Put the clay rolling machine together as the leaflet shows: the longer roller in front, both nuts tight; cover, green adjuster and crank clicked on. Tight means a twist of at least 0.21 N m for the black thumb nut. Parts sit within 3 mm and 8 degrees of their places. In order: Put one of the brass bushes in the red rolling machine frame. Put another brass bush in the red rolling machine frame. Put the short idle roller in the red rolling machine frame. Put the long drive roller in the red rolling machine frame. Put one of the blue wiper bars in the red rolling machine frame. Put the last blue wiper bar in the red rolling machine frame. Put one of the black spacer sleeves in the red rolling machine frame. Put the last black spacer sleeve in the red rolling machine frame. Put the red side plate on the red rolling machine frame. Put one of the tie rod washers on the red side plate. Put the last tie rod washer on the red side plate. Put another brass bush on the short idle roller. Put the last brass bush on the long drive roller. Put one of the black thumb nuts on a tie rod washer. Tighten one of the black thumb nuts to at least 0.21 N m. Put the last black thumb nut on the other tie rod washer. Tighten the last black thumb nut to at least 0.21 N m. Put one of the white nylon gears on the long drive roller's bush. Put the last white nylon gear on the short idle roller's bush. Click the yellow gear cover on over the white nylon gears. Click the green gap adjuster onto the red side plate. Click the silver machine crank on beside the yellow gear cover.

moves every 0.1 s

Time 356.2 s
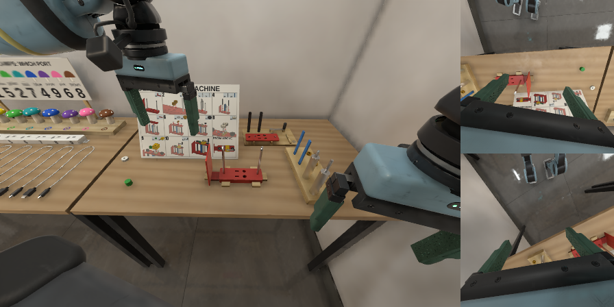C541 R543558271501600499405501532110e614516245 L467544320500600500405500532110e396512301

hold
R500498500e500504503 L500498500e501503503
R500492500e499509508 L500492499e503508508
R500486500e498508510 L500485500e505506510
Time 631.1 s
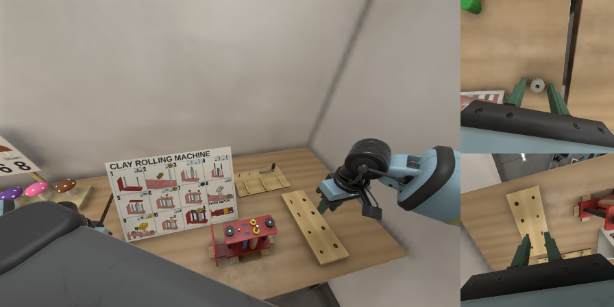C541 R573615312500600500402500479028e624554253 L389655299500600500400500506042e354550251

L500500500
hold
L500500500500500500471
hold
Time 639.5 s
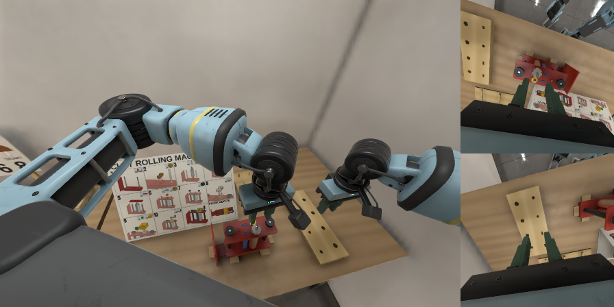C541 R573615312500600500402500479028e624555254 L519601300500600500403500474033e446544327

B500500492
B499499480
B498499466
B497499453
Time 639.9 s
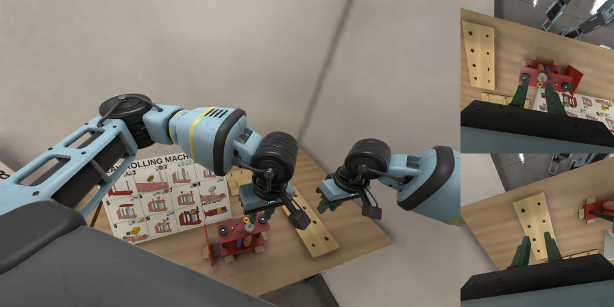C541 R573615312500600500402500479028e623555256 L519601300500600500403500474033e444544326

B497499442
B497499435
B496498430
B496498429
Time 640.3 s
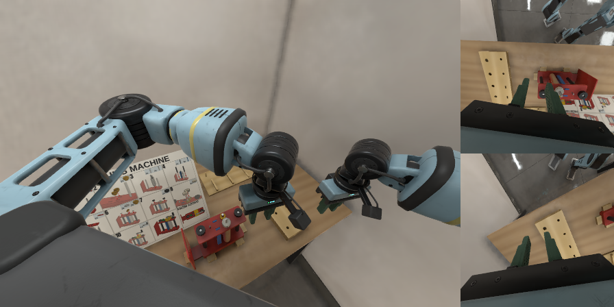C541 R574615312500600500402500479028e623554257 L519601300500600500403500474033e443544325

B496498431
B496499435
B497499443
B498499453
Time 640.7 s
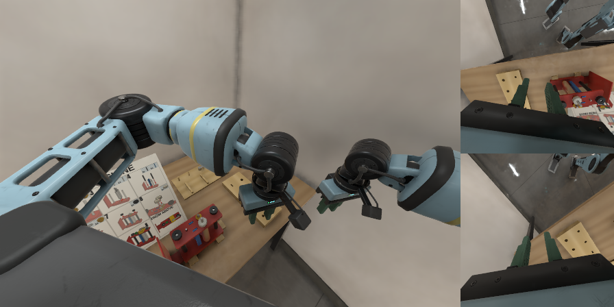C541 R573615312500600500402500479028e623555256 L519601300500600500403500474033e444544326

B498499464
B499499478
hold
L500500500500500499500
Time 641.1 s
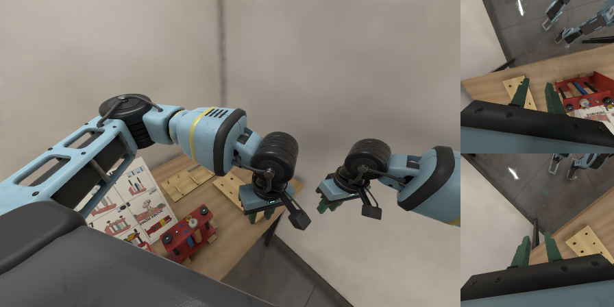C541 R573615312500600500402500479028e624555254 L518601300500600500403500474033e446544327

hold
hold
L500500500
hold
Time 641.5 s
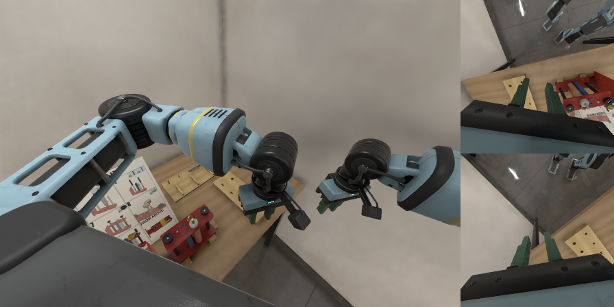C541 R573615312500600500402500479028e624555254 L519601300500600500403500474033e446544327

hold
L499499501500499500509
L494494504500493500500
L488488508500485500500
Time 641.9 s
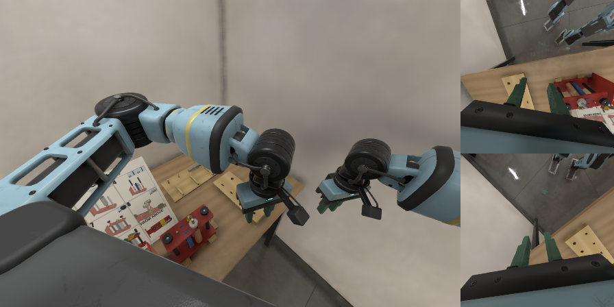C541 R573615312500600500402500479028e624555254 L517600301501600500406500466042e444544327

L479487513500475500500
L471488518500466500500
L467489521500460500500
L465490522500458501500
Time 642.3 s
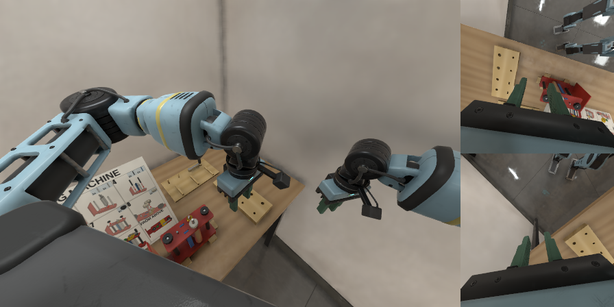C541 R573615312500600500402500479028e624555254 L504594309501600500437501423042e430541326

L465492523499458501500e460492493
L465493523499458500500
L465493523500457500500
L464494523500457501500
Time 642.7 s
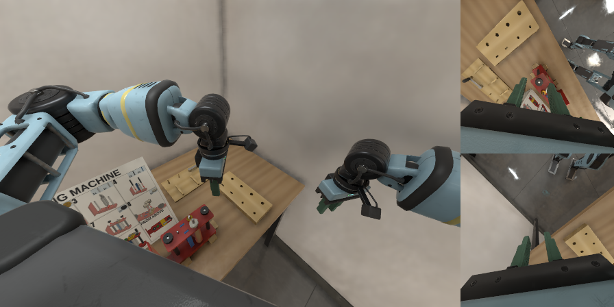C541 R574615312500600500402500479028e624555254 L488591320501600499497499400042e413539323

L465494523500458501500
L465495523500457501500
L465496523500457501500e469496485
L464496523500457501500
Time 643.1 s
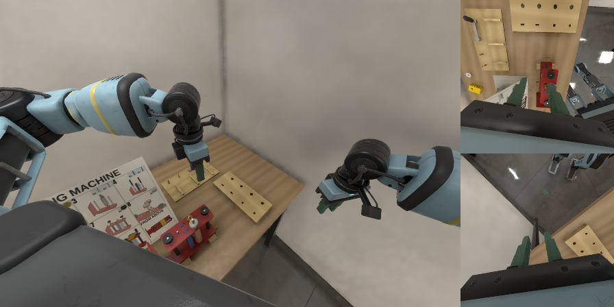C541 R573615312500600500402500479028e624555254 L473589330501600499559499419042e398538317

L465495522500458501500
L465496522500458501500
L465497523501457501500
L465497523501458501500
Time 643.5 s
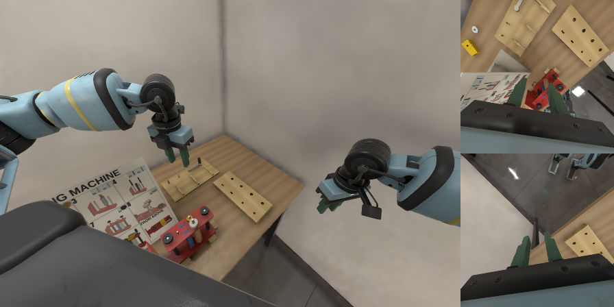C541 R573615312500600500402500479028e624555254 L457587340500600500596500472042e388539310

L465497523500457500500
L465498523500457500500e485498487
L464499523500458501500
L465498523500458501500
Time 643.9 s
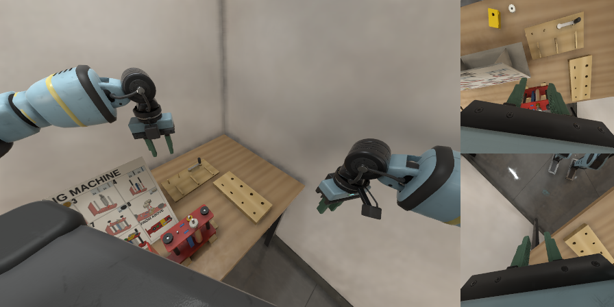C541 R574615312500600500402500479028e624555254 L441586351501600499593500537042e381539305

L465499523500457501500
L465499523501458501500
L465500523501457501500
L465500522500457501500
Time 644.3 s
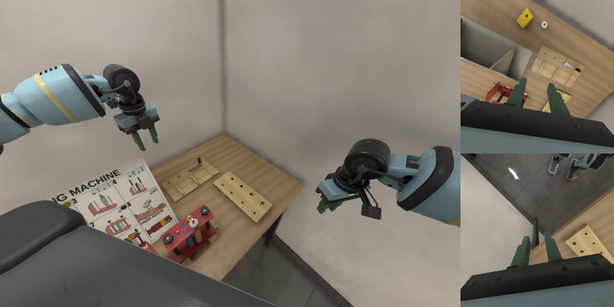C541 R574615312500600500402500479028e624555254 L426586361500600500550500586042e377541302

L465501522500458500500
L465502523501458500500e499498499
L465503523501458501500
L465504523500457501500
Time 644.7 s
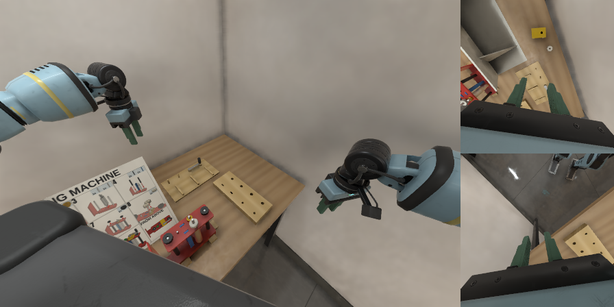C541 R573615312500600500402500479028e624555254 L410587371501600500487500599042e377541301

L467507521500459501500
L469508520501463501500
L475509516501470501500
L483510511500479501500
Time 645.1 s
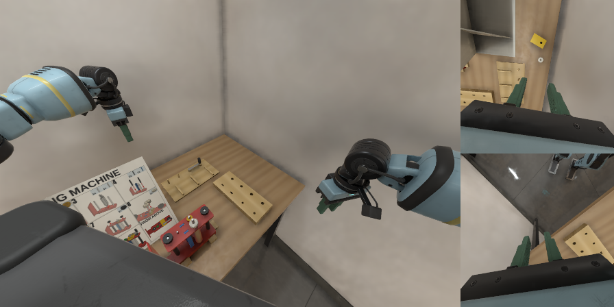C541 R574615312500600500402500479028e624555254 L398591379500600500439500580042e380542304

L490510507500488500500
L495509503501494500500
L498505501
hold
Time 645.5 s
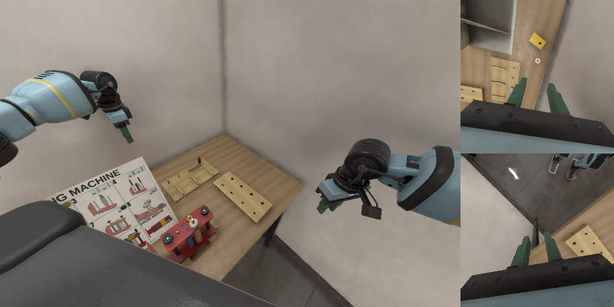C541 R574615312500600500402500479028e624555254 L396594380500600500433500574042e380543305

hold
hold
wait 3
Le500495499
Le501490500
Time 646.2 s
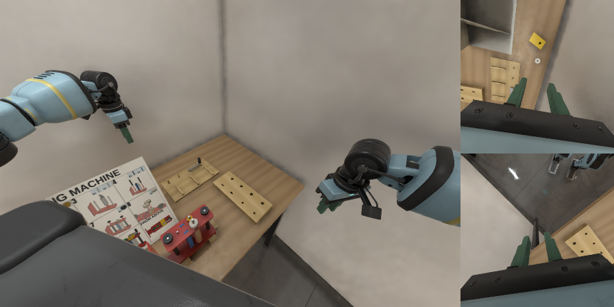C541 R573615312500600500402500479028e624555254 L396594380500600500433500574042e380542304

Le501489499
Le502489501
Le502489500
Le502488499
